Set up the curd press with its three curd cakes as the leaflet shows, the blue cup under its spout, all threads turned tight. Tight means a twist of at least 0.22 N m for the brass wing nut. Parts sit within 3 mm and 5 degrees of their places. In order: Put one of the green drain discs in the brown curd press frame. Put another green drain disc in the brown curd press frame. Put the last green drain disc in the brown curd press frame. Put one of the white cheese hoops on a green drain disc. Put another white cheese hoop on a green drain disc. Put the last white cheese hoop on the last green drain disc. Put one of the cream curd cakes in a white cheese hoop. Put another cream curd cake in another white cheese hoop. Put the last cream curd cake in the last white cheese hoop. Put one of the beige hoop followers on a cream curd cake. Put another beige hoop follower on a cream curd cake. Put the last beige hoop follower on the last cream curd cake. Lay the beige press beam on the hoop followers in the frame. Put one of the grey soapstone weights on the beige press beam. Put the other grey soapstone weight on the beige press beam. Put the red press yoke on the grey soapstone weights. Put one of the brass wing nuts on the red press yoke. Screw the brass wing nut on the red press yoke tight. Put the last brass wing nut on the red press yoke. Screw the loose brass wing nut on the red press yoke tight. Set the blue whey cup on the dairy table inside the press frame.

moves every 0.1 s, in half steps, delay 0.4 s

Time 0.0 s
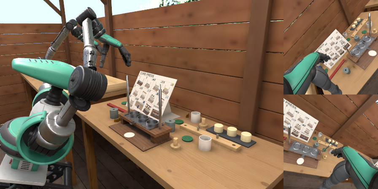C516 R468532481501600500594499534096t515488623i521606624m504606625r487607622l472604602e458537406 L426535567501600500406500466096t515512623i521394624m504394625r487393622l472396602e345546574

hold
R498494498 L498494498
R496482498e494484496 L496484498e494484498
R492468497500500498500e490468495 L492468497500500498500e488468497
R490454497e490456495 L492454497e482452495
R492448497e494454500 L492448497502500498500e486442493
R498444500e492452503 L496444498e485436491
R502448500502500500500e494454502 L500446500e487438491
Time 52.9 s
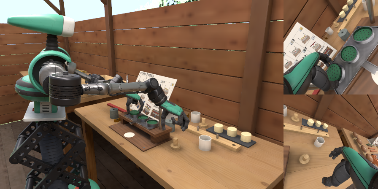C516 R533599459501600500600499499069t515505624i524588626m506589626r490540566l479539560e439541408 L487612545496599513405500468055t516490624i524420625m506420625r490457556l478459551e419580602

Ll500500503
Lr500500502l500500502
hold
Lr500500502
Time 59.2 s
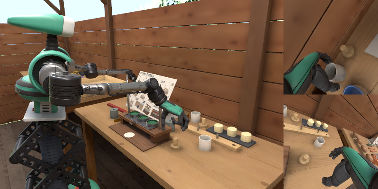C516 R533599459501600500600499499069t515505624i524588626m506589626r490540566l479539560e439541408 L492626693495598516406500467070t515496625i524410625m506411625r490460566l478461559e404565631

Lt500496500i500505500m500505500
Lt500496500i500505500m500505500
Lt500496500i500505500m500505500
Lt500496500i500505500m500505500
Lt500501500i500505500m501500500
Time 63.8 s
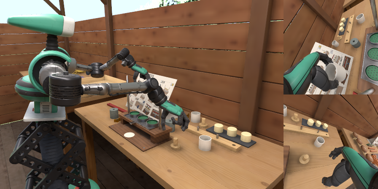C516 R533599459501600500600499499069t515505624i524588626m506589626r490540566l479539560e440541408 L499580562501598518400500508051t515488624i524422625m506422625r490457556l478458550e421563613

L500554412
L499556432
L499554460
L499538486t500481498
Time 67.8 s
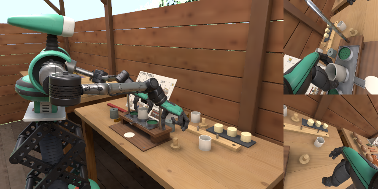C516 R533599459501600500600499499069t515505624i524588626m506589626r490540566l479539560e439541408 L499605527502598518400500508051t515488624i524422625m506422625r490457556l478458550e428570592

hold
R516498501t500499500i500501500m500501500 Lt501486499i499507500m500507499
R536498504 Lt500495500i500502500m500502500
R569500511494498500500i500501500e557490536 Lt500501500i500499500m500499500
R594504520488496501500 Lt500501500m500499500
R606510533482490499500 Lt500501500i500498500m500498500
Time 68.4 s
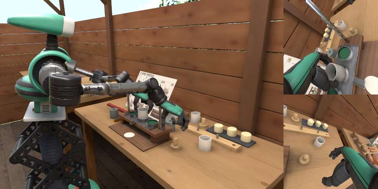C516 R534599459501600500600499499069t515505624i524588626m506589626r490540566l479539560e440541408 L499606527502598518400500508051t515488624i524422625m506422625r490457556l478458550e428571592

R603524545480486497500 L500494504t500502500i500498500m500498500
R596526558482484495500 L503476512t500505500i500494500m500494500r500501501l500501501
R586526562484486497500 L506456526t500506500i500492500m500492500r500501502l501503503
R566528554 L512448557t500504500r500502506l500501504
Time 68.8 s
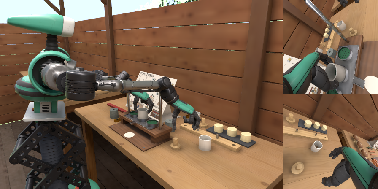C516 R551600463500600494600500502071t515504624i524589626m506590626r490540566l479539560e455539419 L499606527502598518400500508055t515490625i524420625m506420626r490457556l478458550e428571592

R545528537 L520448585t500501500i499497500r500501504l500501503
R521520517 L523454603r500503504l500500505
R507508508 L523460607498498500500r500502504l501501504
R500500500 L521466611498496500500l501500504e476480562
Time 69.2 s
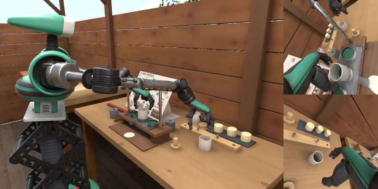C516 R567605472501599484599501511071t515504624i524589626m506590626r490540566l479539560e467540434 L500600531502598518400500509067t515495625i524413625m506413626r490458557l478460552e428569594

R500500500500500498500 L518468613496494500500
R500500498 L510472616496492500500r500499501l500500501
L500476616496492500500r500499501
L488480615498492500500r500499501
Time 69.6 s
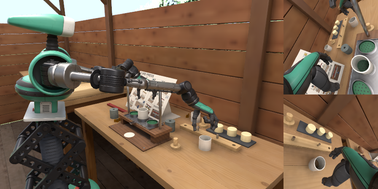C516 R571609476502599484599500511071t515504624i524589626m506590626r490540566l479539560e471543443 L506590554501599517400500507069t515495625i523411625m506412626r490461564l479461558e424565608

L475482612496492500500
L463486611496492500500e440494562
L455488609496492500500
L451492607496492500500
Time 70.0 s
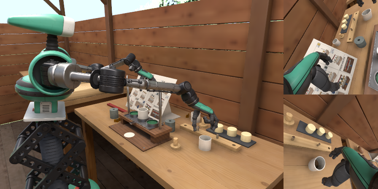C516 R571609476502599484599500511071t515504624i524589626m506590626r490540566l479539560e471543443 L506585578501599514400500502069t515495625i523411625m506412626r490460565l478461559e416563620

L449492606496492500500
L447492606496492500500
L445492604494492500500
L441494602494490500500
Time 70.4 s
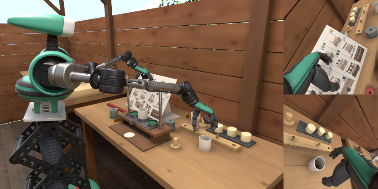C516 R571609476502599484599500511071t515504624i524589626m506590626r490540566l479539560e471543443 L500583597500599512400501497069t515495625i523411625m506412626r490460566l478461559e407563630

L439494602496490502500e420480531
L437494600496492500500e416472528
L434494599496492500500
L430496595494492500500
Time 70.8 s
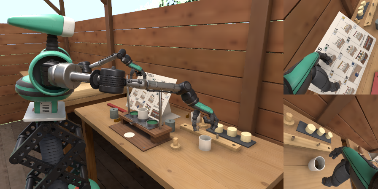C516 R571609476502599484599500511071t515504624i524589626m506590626r490540566l479539560e471543443 L489582618500600508400501492069t515495625i523411625m506412626r490460566l478461559e391562639

L430496595496492500500
L428496595496492500500
R500498500 L428498593496492500500
L428506591496492500500
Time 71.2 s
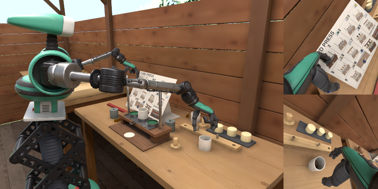C516 R571609476502599484599500511071t515504624i524589626m506590626r490540566l479539560e471543443 L476581639500600505401500486069t515495625i523411625m506412626r490460566l478461559e374557645

L430520589496494500500
L439548576498494498500
L452572561498496498500
L470584536
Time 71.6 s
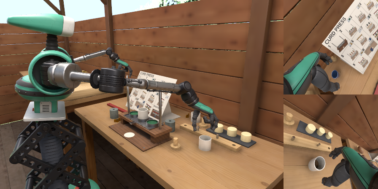C516 R571609476502599484599500511071t515504624i524589626m506590626r490540566l479539560e471543443 L460581660500600502402500480069t515495625i523411625m506412626r490460566l478461559e354548647

L485578517
L496550502
L498520500
hold
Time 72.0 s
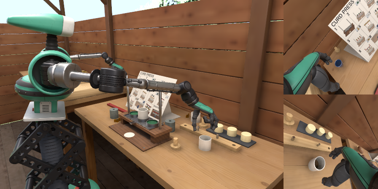C516 R571608476502599484599500511071t515504624i524589626m506590626r490540566l479539560e471543443 L450593673501600500403501477069t515495625i523411625m506411626r490460566l478461559e345542646

hold
hold
R511522509
R519546519
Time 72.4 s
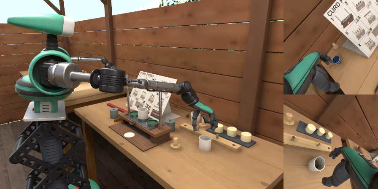C516 R571609476502599484599500511071t515504624i524589626m506590626r490540566l479539560e471543443 L450600674501600500403500477069t515495625i523411625m506411626r490460566l478461559e345543646

R517566519 L502500500
R509566509
R502556502
R500540500
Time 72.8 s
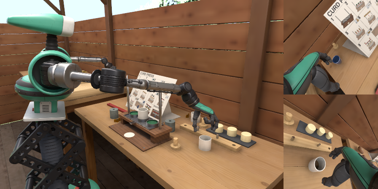C516 R573613478502599484599500511071t515504624i524589626m506590626r490540566l479539560e473545447 L449600674501600500403501477069t515495625i523411625m506411626r490460566l478461559e345543646

R500520498
hold
hold
Rt500502500i500498500m500497500
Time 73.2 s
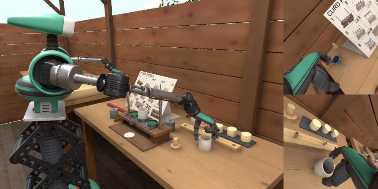C516 R574624479502599484599500511071t515504624i524589626m506590626r490540566l479539560e474551453 L450600674500600500403500477069t515495625i523411625m506411626r490460566l478461559e345543646

Rt500505500i500496500m500495500
Ri500496500
Rt500504500i500496500m500495500
Rt500504500i500496500m500495500
Rt500504500i500495500m500495500
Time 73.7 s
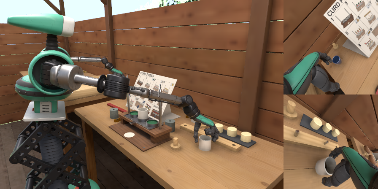C516 R574625479502599484599500511067t515506624i524587626m506587626r490540566l479539560e474551453 L450600674501600500403501477069t515495625i523411625m506411626r490460566l478461559e345543646

Rt500504500i500495500m500494500
Rt500504500i500495500m500494500
Rt500499500i499500500m500499500
Rt500507500i499498500m500498499r500500499l500501499
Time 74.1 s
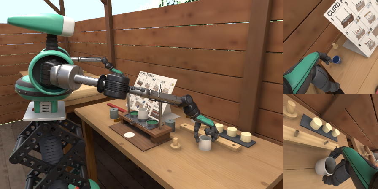C516 R574625479502599484599500511056t515511624i524582626m506581626r490540566l479539560e474551453 L450600674501600500403500477069t515495625i523411625m506411626r490460566l478461559e345543646

Rt501515498i499495499m500495498r500500497l501500497
Rt501519498i500492499m500492498l501500497
R500496500r500500497l501500497
R498476502t501518498i500489499m500489498r500500497l501500497
R496452504r500500497
